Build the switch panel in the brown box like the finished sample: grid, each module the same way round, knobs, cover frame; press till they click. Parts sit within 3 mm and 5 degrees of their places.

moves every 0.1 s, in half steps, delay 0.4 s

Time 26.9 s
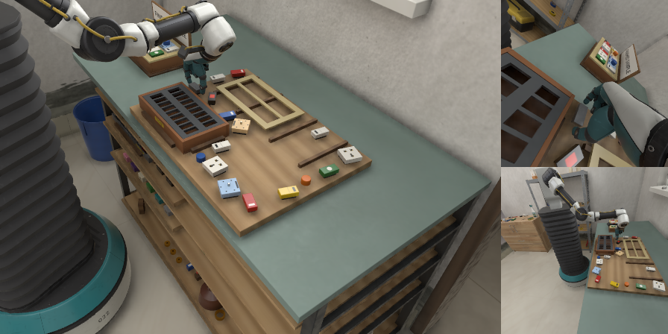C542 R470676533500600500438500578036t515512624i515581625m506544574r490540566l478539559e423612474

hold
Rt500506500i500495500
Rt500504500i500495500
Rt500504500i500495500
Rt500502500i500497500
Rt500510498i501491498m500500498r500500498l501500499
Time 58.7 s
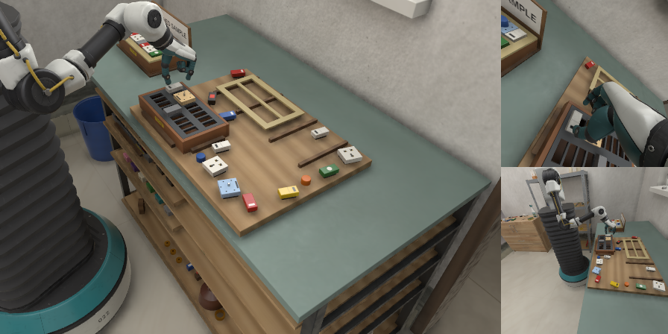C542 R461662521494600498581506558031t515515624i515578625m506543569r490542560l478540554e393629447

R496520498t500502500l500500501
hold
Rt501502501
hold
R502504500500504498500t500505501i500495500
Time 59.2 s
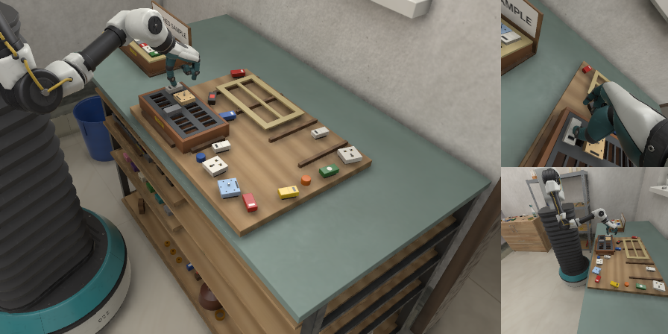C542 R463665522499600502581500558032t515514624i515579625m506543574r490540565l479539559e392629448

R508480500500508498500
R526466498500522498500
R548466495500542498500t500505500i500496500
R562482491498556498500t500505500i500496500
R568496491498562498500t500505499i500496500
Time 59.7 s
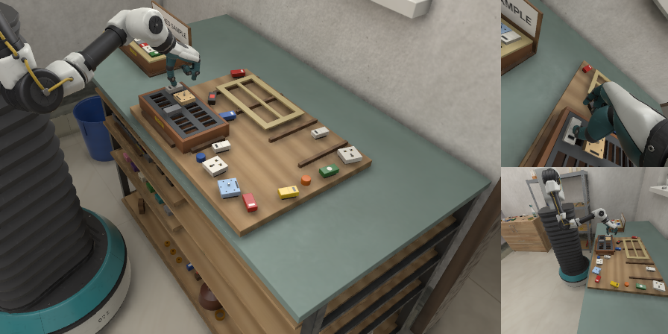C542 R463665522498600501582501558031t515514624i515578625m506543574r490540566l479539560e393629448

R560510493498558498500t500502500i500499500
R544522495496548498500t500507499i500494499m500500499r500500499l500500499
R526526496498534498500t500499500i499500500m500501500r500500501l501500500
R512524498r500500501
R502520500m500500501r500500501
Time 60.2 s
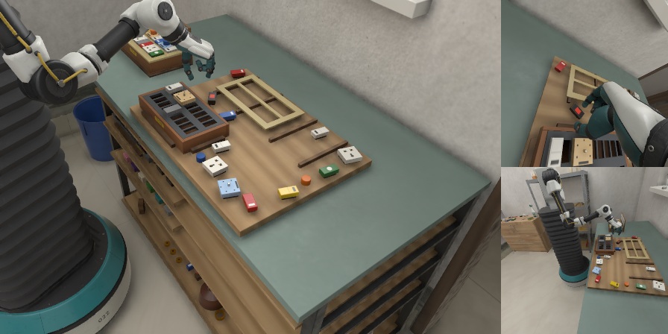C542 R476660520499600501598501522019t515523625i515571625m506543574r490540566l479539560e399628457

R498518500t500499500i500501500
R496514500
R496508500498502500500
R498502500
hold
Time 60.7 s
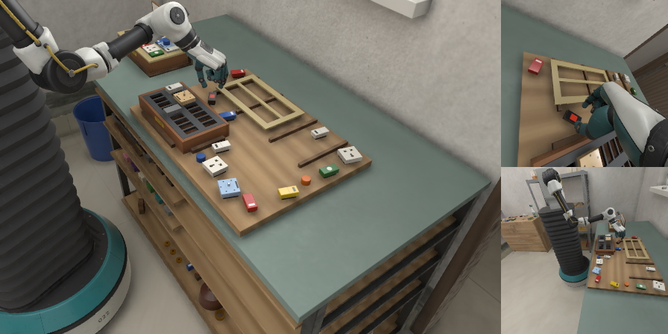C542 R484667519500600500600500497019t515523624i515570625m506544574r490540567l479539560e401627464

hold
hold
hold
R496510500
R496522502500498500500
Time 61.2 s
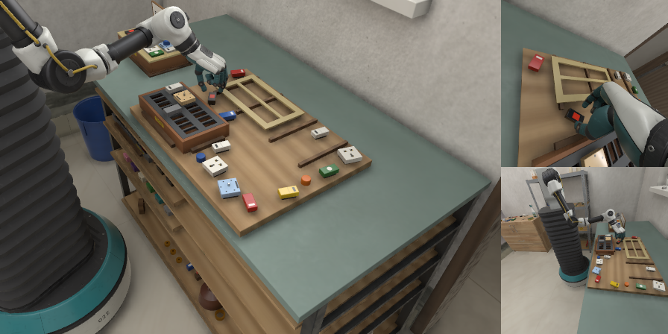C542 R484669519500600500600500496019t515523624i515571625m506543574r490540566l479539560e400627465

R496524502
R498520500
R498514500
R498508500
hold
hold
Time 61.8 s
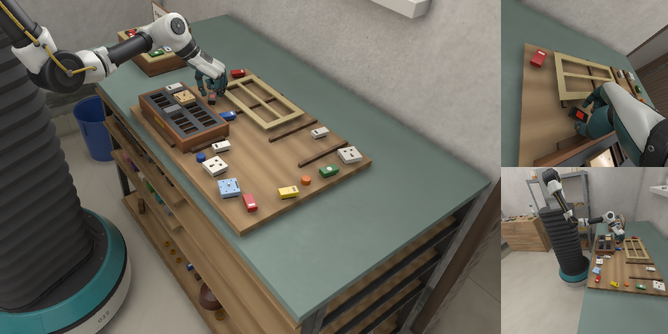C542 R483674519500600500600500497019t515523624i515571625m506543574r490540566l479539560e399627465

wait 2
Rt500505500i500496500
hold
Ri500496500
Rt500504500i500496500
Ri500496500
Rt500504500i500496500
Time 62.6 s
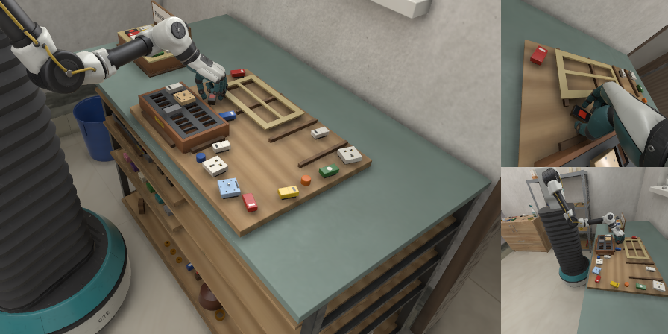C542 R483676519500600500600500497018t515524624i515570625m506543574r490540566l479539560e399627465

Rt500502499i500497499
Rt501509497i502490497m500500498r500500498l500500498
Rt502516495i503483495m500500497r500500497
Rt502519494i503482494m500500497r500500497l500500497
R498494500m500500497r500500497
R498476500t501519494i502482494m500500497r500500497l501500497
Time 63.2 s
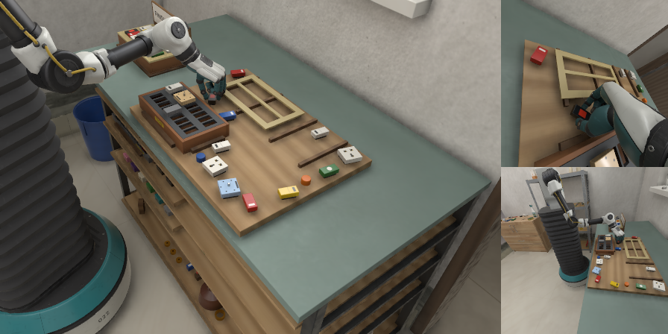C542 R483676519500600500600500497009t515529624i515564625m506543574r490540566l479539560e399627465

R498458500500498500500t502519494m500500497r500500497
R494446500498482500500m500500497r500500497l501501498
R488442498498466502500m500500497r500501497l500500498
R480450496496452504500
R474462494496442504500m500500497r500501498l500500498
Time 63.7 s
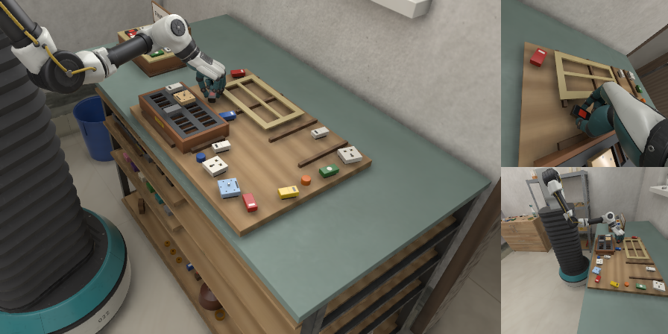C542 R483673519500600500600500497008t515531624i515563625m507544569r490540562l479539555e399627465

R466472493494438504500
R458478493494434502500
R454486493494434502500m500501498r500501498l500501499
R452492491494432502500
R454496491494434502500
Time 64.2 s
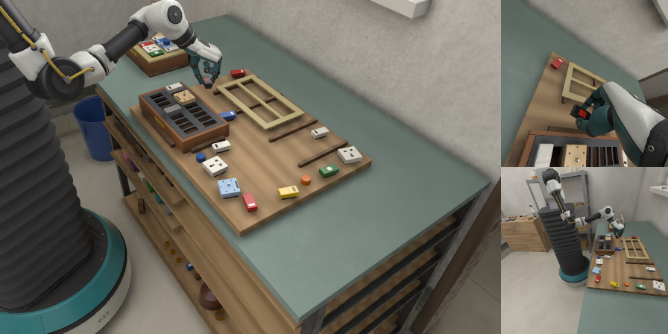C542 R479661518498600496593503536008t515531624i515563625m507544565r490541558l479540552e402627455

R452498491494434502500r499502499l500501499
R454498493496436500500
R454498493496436500500
R454498491494436500500
R456498491494438498500
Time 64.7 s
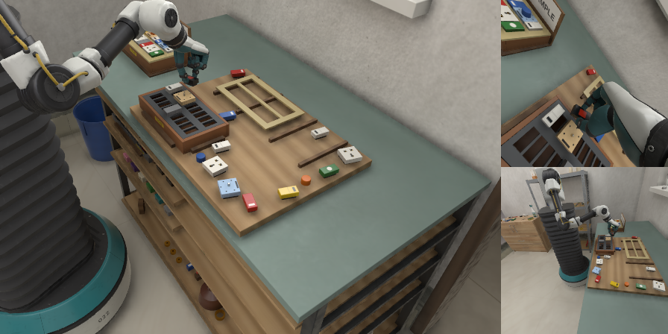C542 R467659515502599489555508583008t515531624i515563625m507545563r490542556l478541551e405623439

R456498491496438496500
R456498491496440498500
R458498491496440498500
R460500491498442496500
R464498493498452496500
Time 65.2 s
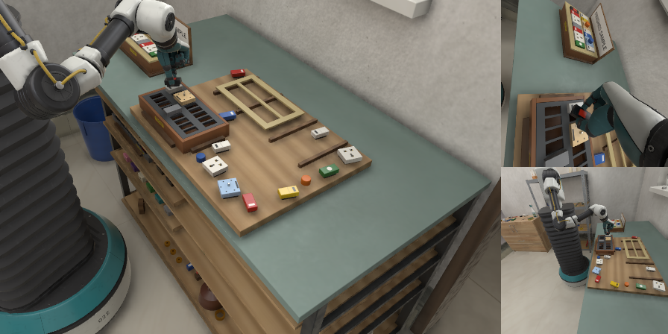C542 R455659513511599488498512599008t515531624i515563625m507545563r490543556l478542550e409618429

R472498494498464498500
R482498498498476500500
R488500498498484500500
R494504500500492500500
R498510502
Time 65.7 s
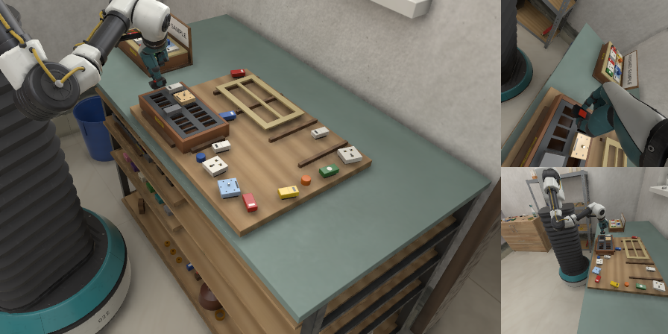C542 R445659510520598494451516586008t515531624i515563625m507545563r490543556l478542550e410616426

R498510502
R498508502
hold
R498502502
hold
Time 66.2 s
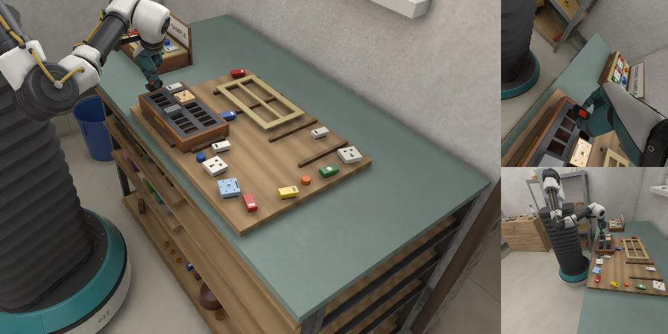C542 R443661510521598496442516580008t515531624i515563625m507545563r490543556l478542550e409617427

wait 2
R500498500
R502502498502502500500
R502506498
R500510500
R498510502
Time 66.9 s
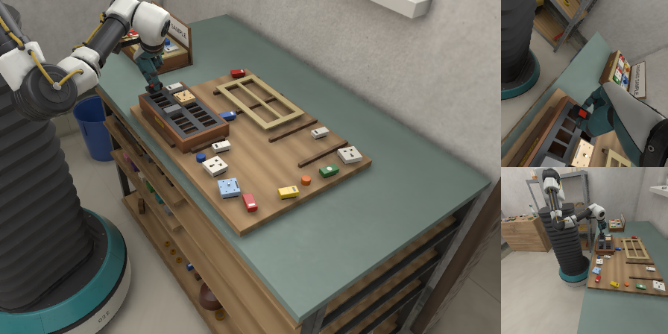C542 R443662510521598496442516580008t515531624i515563625m507545563r490543556l478542550e408618428

R498510502
R496506502
R496500504
R496498504
R496498502502500502500
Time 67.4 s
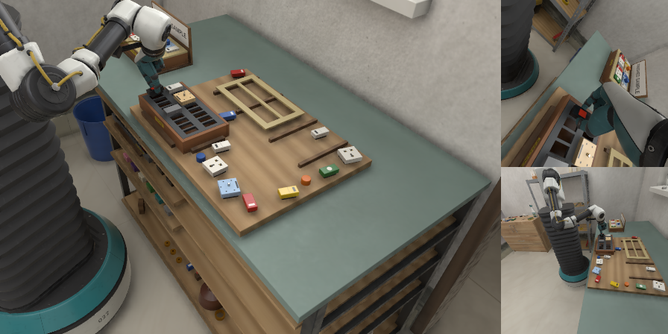C542 R444665509521598496443515581008t515531624i515563625m507545563r490543556l478542550e408618427

R498500498508500506500
R502500496512500510500
R502500494514500510500
R502500496514500510500
hold
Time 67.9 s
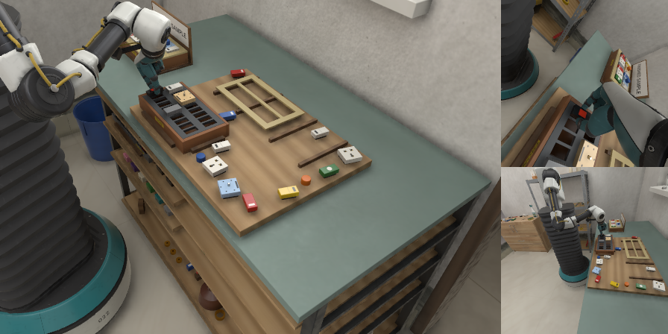C542 R443666510520598497443514581008t515531624i515563625m507545563r490543556l478542550e407619427

hold
R498498502
hold
Rt501514496i502486495
Rt501505499i501495499
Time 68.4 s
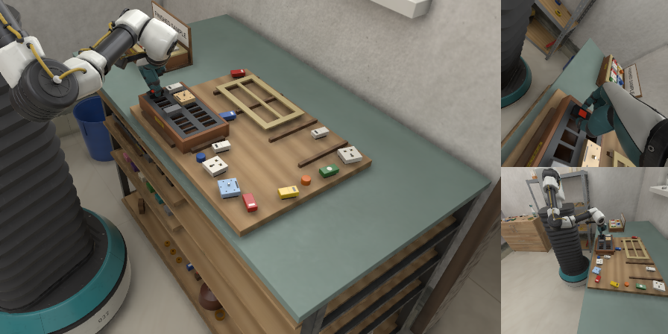C542 R444666509512599507442501582008t515531624i515563625m507545563r490543556l478542550e413612420

Rt500499500i500501500
Rt500497500i500503500
Rt500497500i500503500
hold
R498496500m500500502r500499501l500499501
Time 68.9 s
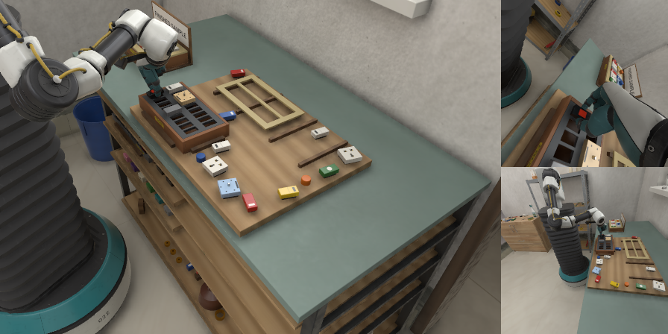C542 R444666509512599507442501582009t515530624i515563625m507545563r490543556l478542550e413612420

R500482500m500499506r500499502l500499503
R504470496t500499500r500498506l501498506
R514476488502500500500m500500505r500499504l500500504
R520492480502500502500m499501504r500499506l500500502
R514508486r500499505l500500502
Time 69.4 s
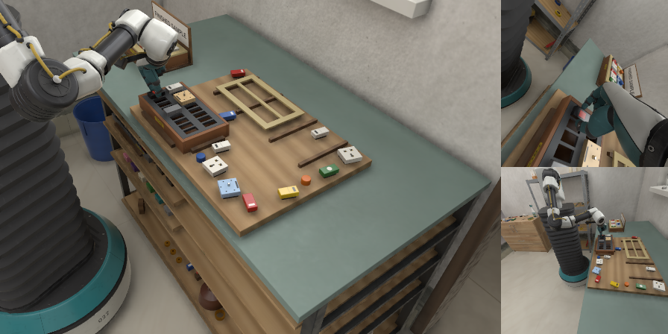C542 R444666509512599507442501582014t515527624i515567626m507545563r490543556l478541551e413611420

R504518496
R498520502m500500502
R498520500r500500501l501500502
R500520498i499503500m500500502
hold
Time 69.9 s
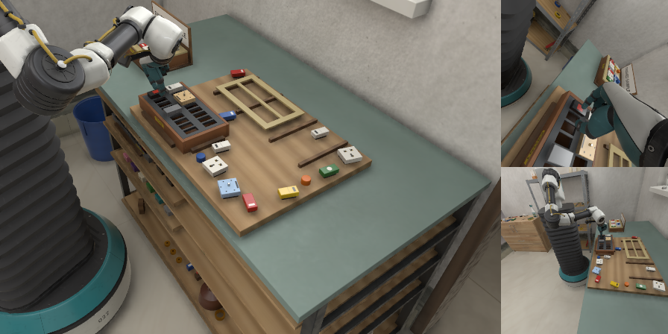C542 R447663505512599508442500582014t515526624i515567626m506544571r490541564l478540556e419603415

Ri499505501m500500501l500499501
Ri499506502m500499501
R504512496t500497500i499510502
R512490498498502500500i499511503
R528468498498504502500i500511503
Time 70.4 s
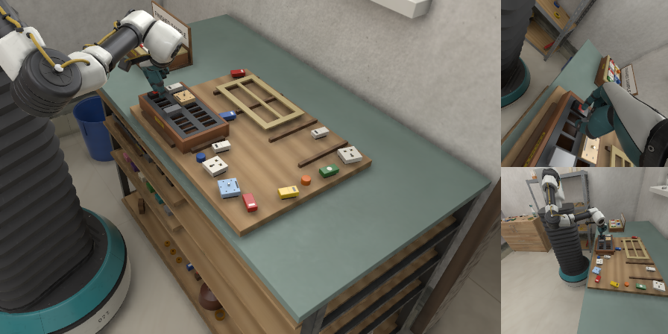C542 R447665506511599510442498582013t515526624i515564624m506544573r490540566l479540559e417605416

R566464495496510504500i500503501
R604476486494514506500i500497499
R620488482494516508500i500495499
R618492482494516508500
R606496484494514506500
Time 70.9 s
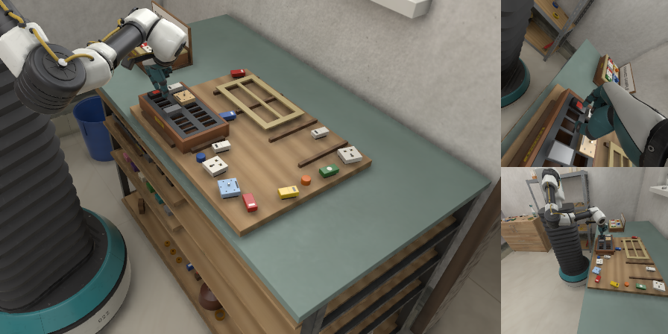C542 R450662505510599509443498582021t515524624i515575626m506543574r490540566l478539559e421601415

R592500485494514504500
R578506487494512504500
R562512489496510504500
R540520493498506502500
R524524496498504500500
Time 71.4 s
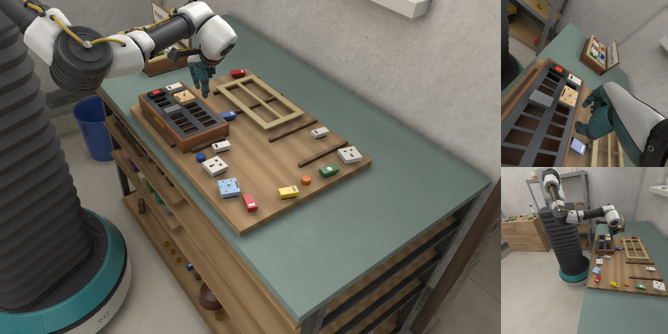C542 R480659500504600504455498590019t515523624i515571626m506543574r490540566l478539559e431599428

R508522498498502500500
R500518500
R498514500
R496512500
R496510500
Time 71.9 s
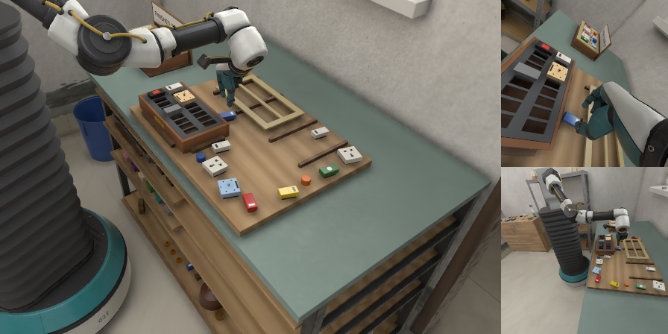C542 R495664498500600501463499593019t515523624i515571626m506543574r490540566l478539559e435600445

R498506500
hold
hold
hold
hold
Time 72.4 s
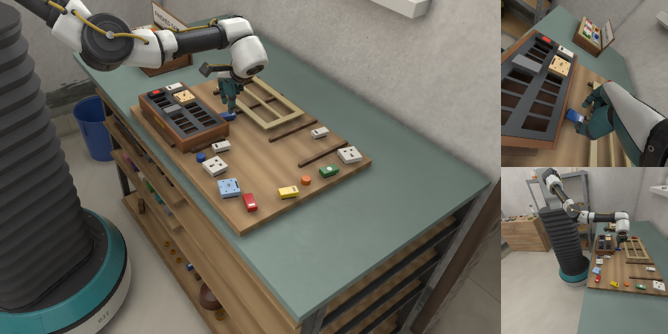C542 R495669498500600500463500593019t515523624i515571626m506543574r490540566l478539559e435601449

hold
R494494498
hold
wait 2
R496508498500502500500
R496520498500504500500
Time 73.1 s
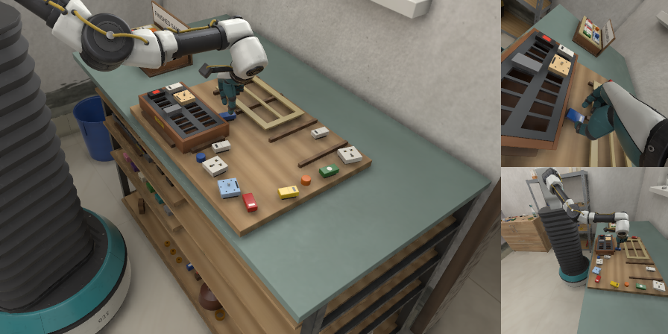C542 R495669498500600500463500593019t515523624i515571626m506543574r490540566l478539559e435602449

R496524498
R496520500
R496512502
R496506500
hold
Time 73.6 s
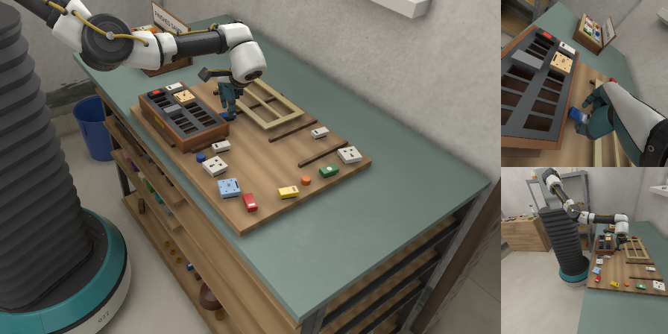C542 R495673497500600500465500594019t515523624i515571626m506543574r490540566l478539559e435602450

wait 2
Rt500504500i500494499
R496496500
Ri500494500
Rt500503500i500496500
Rt500503500i500496500
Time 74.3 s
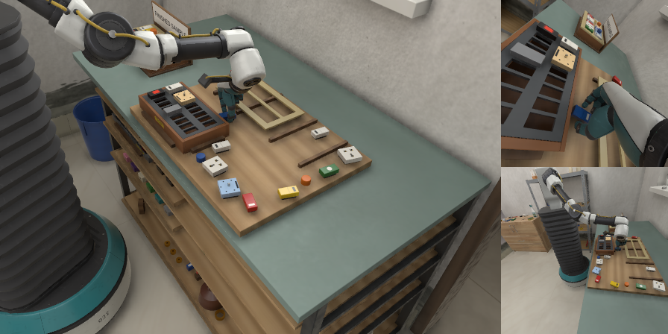C542 R495676497500600500465500594019t515523624i515571626m506543574r490540566l478539559e435602453

Rt500504500i500495500
Rt500502499i500497499
Rt501509498i502490497m500500498r500500498l501501498
Rt502517495i503484494m500500497r500500497
Rt502520494i503482494m500500497l501501497
